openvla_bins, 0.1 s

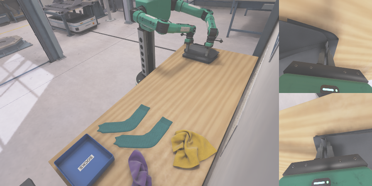R 499 -450 1601, -2 84 54, 63 -41 66, 10. L 658 -374 1494, -3 85 53, -62 39 -67, 7. Base. Camera 1646, -10 -74 -67

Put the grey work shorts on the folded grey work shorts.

127 128 127 137 133 122 15 127 128 127 138 131 121 10 128 128 128
